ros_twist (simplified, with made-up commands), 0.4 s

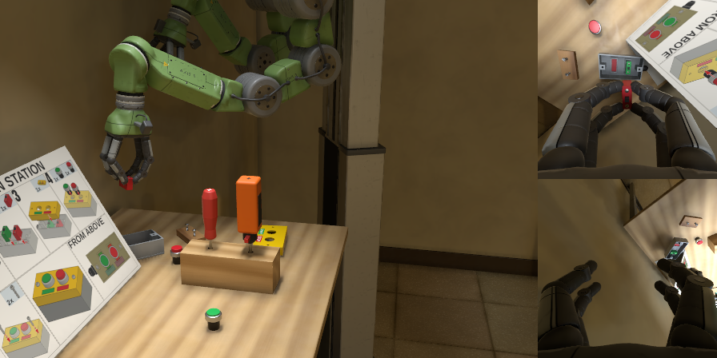R 427 2 354, 42 21 -88, -49 87 -3, 84, tips 18 -50 147, 18 50 147, -18 50 147, -18 -50 147. L 511 338 185, 13 5 -99, 89 43 14, 8, tips 18 11 146, 18 -13 146, -18 -12 146, -18 12 146. Base. Camera 452 1602 579, -19 -93 -31, -98 20 0

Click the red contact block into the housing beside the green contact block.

right_twist: {linear: {x: 0.000, y: 0.000, z: 0.000}, angular: {x: 0.00, y: 0.00, z: 0.00}}
right_gripper: {position: 0.084}
right_thumb: {thumb_x: 0.000, thumb_y: 0.000, thumb_z: 0.000}
right_index: {index_x: 0.000, index_y: 0.000, index_z: 0.000}
right_middle: {middle_x: 0.000, middle_y: 0.000, middle_z: 0.000}
right_ring: {ring_x: 0.000, ring_y: 0.000, ring_z: 0.000}
left_twist: {linear: {x: -0.009, y: -0.072, z: -0.137}, angular: {x: -0.08, y: 0.27, z: -0.14}}
left_gripper: {position: 0.000}
left_thumb: {thumb_x: 0.000, thumb_y: 0.000, thumb_z: 0.000}
left_index: {index_x: 0.000, index_y: 0.000, index_z: 0.000}
left_middle: {middle_x: 0.000, middle_y: 0.000, middle_z: 0.000}
left_ring: {ring_x: 0.000, ring_y: 0.000, ring_z: 0.000}
cmd_vel: {linear: {x: 0.000, y: 0.000}, angular: {z: 0.000}}
